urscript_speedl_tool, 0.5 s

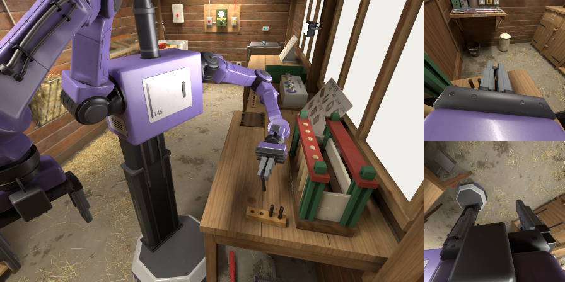R -262 310 223, 0 100 0, -64 0 -76, 94. L 159 477 551, -41 31 -86, -87 15 47, 11. Base. Camera 638, -1 53 85, 100 2 0

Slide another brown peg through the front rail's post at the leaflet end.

speedl(in_tool([0.000, 0.000, 0.000, 0.00, 0.00, 0.00]), a=5) # right
rq_move(0) # right
speedl(in_tool([0.047, 0.005, -0.202, -0.20, -0.74, 0.76]), a=5) # left
rq_move(255) # left
set_base([0.000, 0.000, 0.000])
